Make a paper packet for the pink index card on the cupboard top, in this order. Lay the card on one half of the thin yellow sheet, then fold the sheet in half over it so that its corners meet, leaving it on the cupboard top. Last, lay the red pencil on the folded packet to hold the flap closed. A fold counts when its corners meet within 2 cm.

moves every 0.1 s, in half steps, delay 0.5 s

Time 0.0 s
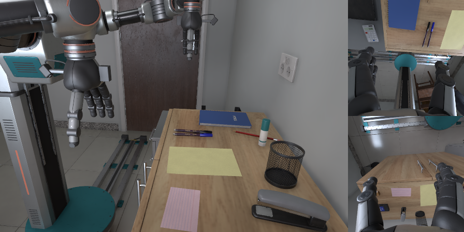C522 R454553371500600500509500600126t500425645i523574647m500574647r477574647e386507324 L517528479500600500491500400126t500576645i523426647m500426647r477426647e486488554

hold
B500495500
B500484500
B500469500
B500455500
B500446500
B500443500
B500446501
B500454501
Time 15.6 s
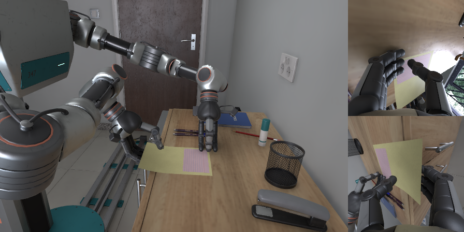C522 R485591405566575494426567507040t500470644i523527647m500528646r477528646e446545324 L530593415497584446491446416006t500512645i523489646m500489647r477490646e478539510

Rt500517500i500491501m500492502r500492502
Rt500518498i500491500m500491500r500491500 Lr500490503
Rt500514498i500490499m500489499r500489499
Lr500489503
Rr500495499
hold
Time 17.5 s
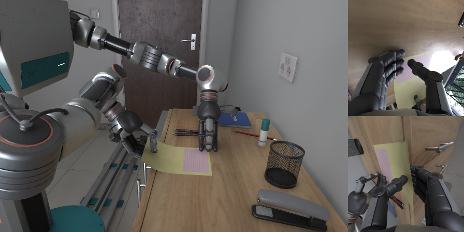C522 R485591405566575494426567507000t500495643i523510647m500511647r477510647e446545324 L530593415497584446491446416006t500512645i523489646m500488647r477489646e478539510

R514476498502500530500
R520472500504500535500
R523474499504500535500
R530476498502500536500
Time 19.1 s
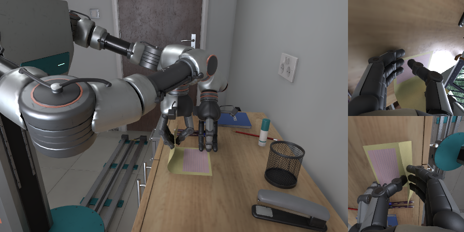C522 R505581403496600501400496509000t500495643i523510647m500511647r477510647e458534335 L530592415497584446491446416006t500512645i523489646m500488647r477489647e478539510

R535526496499500503500
R520516496
hold
R502502499 Lr500487504
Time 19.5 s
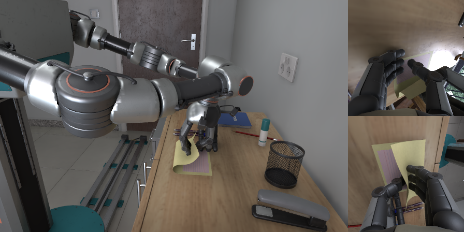C522 R518587402478597503403478509000t500495643i523510647m500511647r477510647e464533348 L530593415497584446491446416006t500512645i523489646m500488647r477489647e478539509

Lm500498501
Rt500488502
Rt500482502
Rt500479503
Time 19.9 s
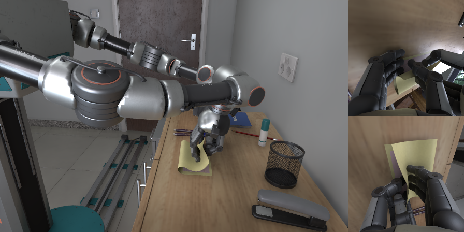C522 R523591401475597502403475508000t500495643i523510647m500511647r477510647e467532357 L530593415497584446491446416006t500512645i523489646m500488647r477489647e478539509

Rt500479502
Rt500478501 Lm500498500
Rt500479500
R502502499t500478499
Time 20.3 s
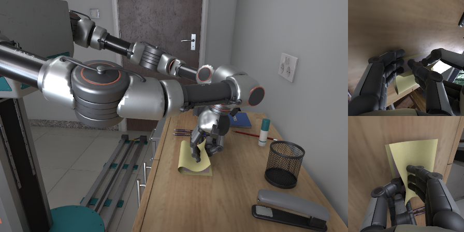C522 R524591401476597502403476509003t500490644i523510647m500511647r477510647e467532357 L530592415497584446491446416006t500512645i523489646m500489647r477489647e478539509

Rt500478498
Rt500478497 Lr500486503
Rt500478495
Rt500481496
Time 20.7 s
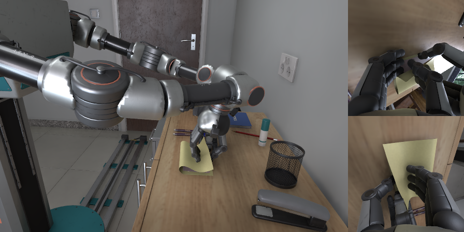C522 R523591401476597502403476509024t500469646i523510647m500510647r477510647e467532357 L530592415497584446491446416007t500512645i523489646m500488647r477489647e478539509

Rt500490499 Lm500499501
Rt500504503 Lr500487504
Rt500518505
R500506500499502492500t500521504
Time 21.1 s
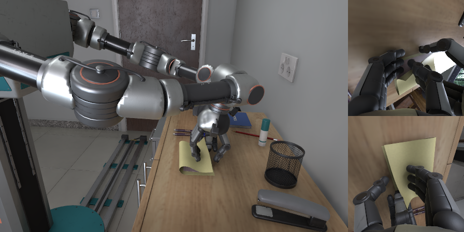C522 R523591401477597502403477509042t500450644i523510647m500510647r477510647e467532356 L530592415497584446491446416007t500512645i523489646m500488646r477489647e478539509

R496506500498502479500t500525502
R494506501497500473500t500527499
R494502501499500472500t500508499
R496504502499500472500t500494499
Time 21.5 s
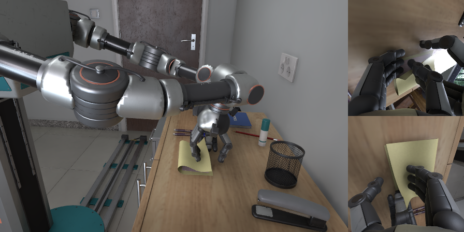C522 R524591401477597502403477509052t500441643i523510647m500510647r477510647e467532356 L530592415497584446491446416007t500512645i523489646m500488647r477489646e478539509

R496510502499500472500t500486500 Lm500499500
R498514501499500478500t500488500
R497516499498500486500
R500512500 Lr500487504
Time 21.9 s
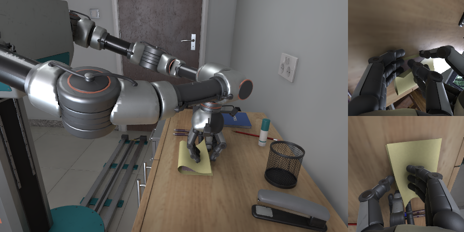C522 R523591401493600500401493509025t500467646i523510647m500510647r477510647e464533349 L530593415497584446491446416006t500512645i523489646m500489647r477489646e478539510

R502512499499500498500
Lr500487504
Rt500499500
L503508503m500500501
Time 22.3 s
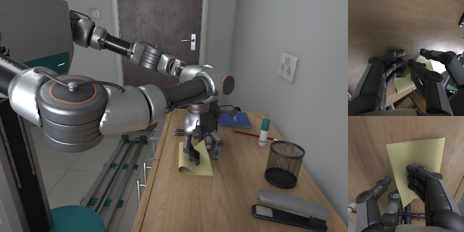C522 R522593401512599499401512509035t500457645i523510646m500510647r477510647e460535341 L530592415497584446491446416007t500512645i523489646m500488647r477489646e478539510

L513498516r500487505
L522486532
L524472540
L514466533m500501499r500496501
L494468507497500503500r500507497
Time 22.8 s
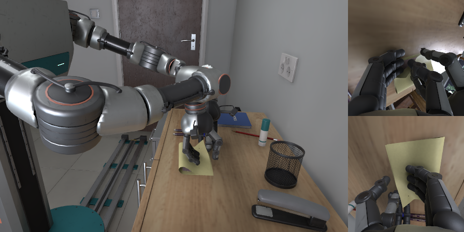C522 R522593401514599499401514509036t500455645i523508646m500509646r477509646e459536340 L530592415497584446491446416007t500512645i523489646m500488647r477489646e478539509

L478476483495500504500r500511496
L473500472495502504500r500510496
Rm500501501 L478524475496500506500
L488536483
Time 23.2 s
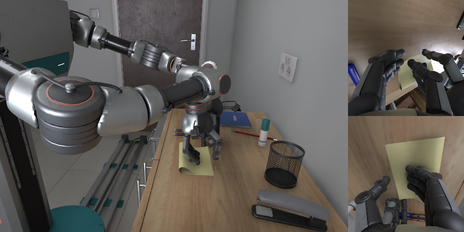C522 R522593401514599499401514509037t500455645i523508646m500509646r477509646e459536340 L533589420498584446491446416007t500512645i523489646m500488648r477478651e479537513

L498540494
L502534499
L502526499
L502514499
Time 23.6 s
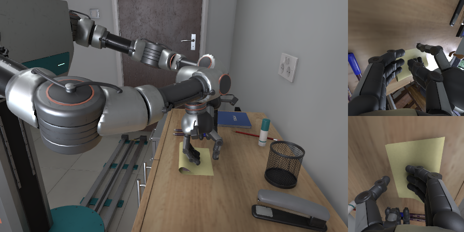C522 R522593401514599499401514509036t500455645i523508646m500509646r477509646e459536340 L530585419496583444492444418006t500512645i523489646m500489647r477486648e479536515

hold
L502508499m500498501r500499501
hold
R504506498t500502500i500513501m500512501r500513501 Li500498501m500497501r500498501
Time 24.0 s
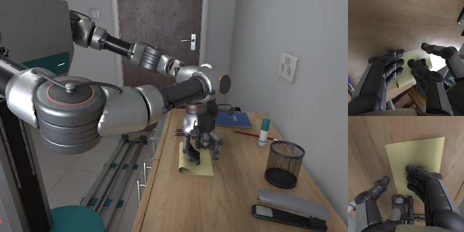C522 R522593401514599499401514509036t500455645i523508646m500509646r477509646e459536340 L528592417494582443493443418006t500512645i523489646m500489647r477488647e478540513

R504482498t500508500
R500456496500500500500t500511500
R479448487499500492500t500511499 Li500497502m500495502r500496502
R454462479498500481500t500512500
R442490473499500477500t500512500m500501500 Li500496501
R446516475498500481500t500506500i500499500m500499500r500499500 Li500496501m500494502r500495502
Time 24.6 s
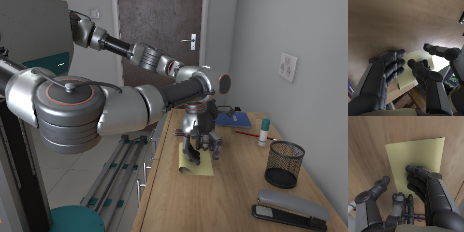C522 R522593401514599499401514509037t500455645i523510646m500510646r477510646e459536340 L528593417494582443493443418004t500512645i523490646m500491646r477490646e478541513

R466534486498500490500t500506498i500493498m500493498r500493498
R488542497t500502500i500501500m500501500r500500499
R497540499t500503500i500499500m500499500r500499500 Li500496501m500494502
R500530500t500509498i500497499m500497499r500497499 Lr500495502
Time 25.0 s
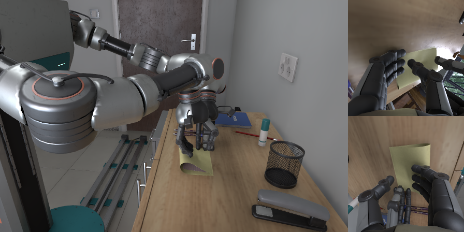C522 R518584399521598498403521509037t500466645i523521647m500520647r477521647e457532333 L528593417494582443493443418004t500512645i523490646m500491646r477490646e478541513

R500518500t500503500i500502500m500502500r500502500 Li500496502
Ri500504501m500504501r500504501
Ri500506502m500507502r500506502 Lm500494502r500495502
R502508499i500507502m500507502r500507502
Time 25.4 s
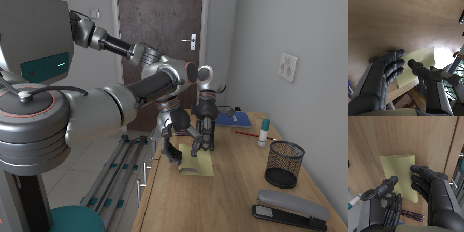C522 R510590396531595497405531509026t500474644i523518646m500517646r477518646e451535325 L528593417494582443493443418005t500512645i523489646m500490646r477490646e478541513

Ri500507502m500507502r500507502
Ri500508502m500508502r500507502
R502508499m500508502r500508502
R502490504i500508502m500509502 L500500500
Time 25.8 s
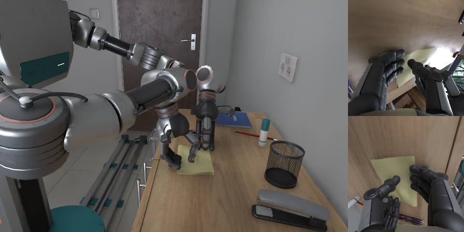C522 R509593396530595497405531509021t500478644i523517645m500517645r477517645e450537325 L528593417494582443493443418006t500512645i523489647m500489646r477489647e478541513

R502470510i500508502r500508502 L500488500i500496501m500493502r500494501
R505468531i500503501m500503501r500503501 L502476499r500495501
R504482555i500497500m500497500r500498500 L501464502i500501499m500500501r500500499
R504494566i500496499m500495499r500496499 L499458509i500503499m500504499r500504499
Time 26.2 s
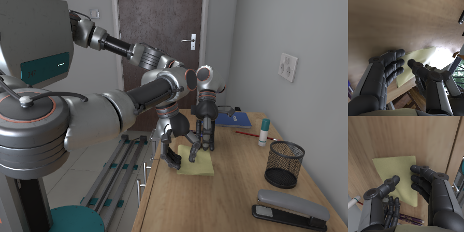C522 R509592396531595497405531509023t500477645i523518646m500518646r477518645e450537325 L528593417494582443493443418006t500512645i523489647m500489646r477489647e478541513

R507502562i500496499 L500456515501502497500m500505498
R504514544 L499460522
R501526522 L497464528502500499500m500502499
R499530509r500499500 L496466532504500498500
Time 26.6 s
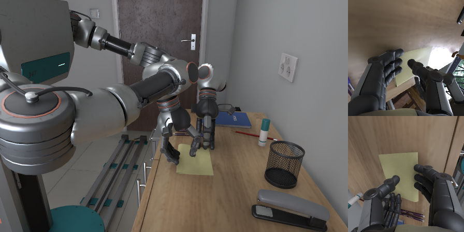C522 R510588399530595497405530509031t500477645i523526647m500526647r477526647e453535327 L528590416494582443493443418011t500512645i523486648m500484648r477484648e478539513

R501524502 L497470529503500497500
R500514500 L499474529
L498476527502500499500
R502490499i500502501m500502501r500502501 L498478525
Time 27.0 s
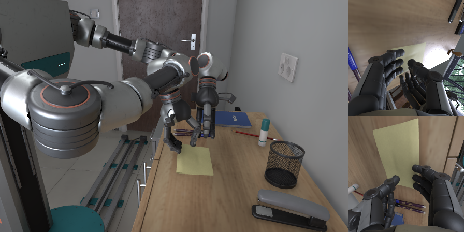C522 R511588411530595497405530509027t500477645i523522647m500522647r477522647e458536338 L528581420495582444492443418007t500512645i523488647m500488647r477488647e479535517

R503462497m500503501 L499480522
R492436482 L495482519
R478426459m500501500 L493482518
R468432442 L493484514
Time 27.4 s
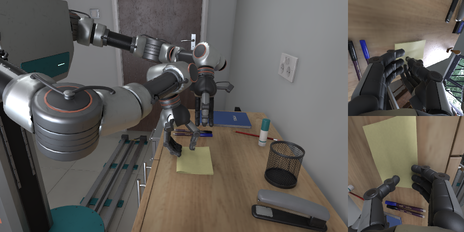C522 R511592412530595497405530509025t500477645i523520646m500519646r477520646e458538339 L527574426497583445491445417007t500512645i523488647m500488646r477488647e479531524

R464442431 L495486513
R461448425m500499500 L497490512
R461446425 L496490511
R459446426
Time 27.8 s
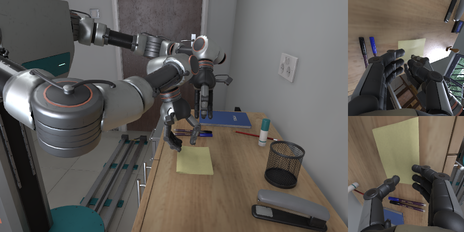C522 R510585411530595497405530509026t500477645i523521647m500521647r477521647e458535337 L527570431497584446491446417007t500512645i523488647m500488646r477488647e479529529

R459448426 L499498503
R461448425
R461448425
R462452432
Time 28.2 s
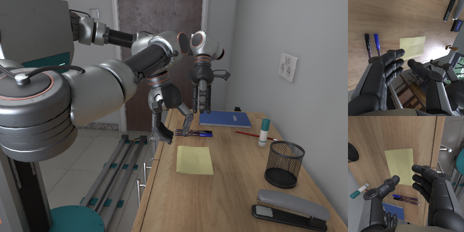C522 R503572397531595497405531509027t500477645i523521647m500522647r477521647e452528323 L525566434497584446491446416007t500512645i523488647m500488646r477488647e478528533

R465456439
R473462446
R478468455500500500500
R486482473
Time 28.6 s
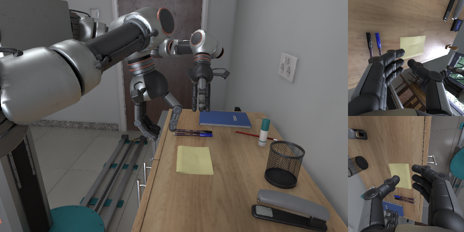C522 R494560381531595497405531509026t500477645i523521647m500521647r477521647e441522309 L525566435497584446491446417007t500512645i523488647m500488646r477488647e478527533

R493494490
hold
hold
hold
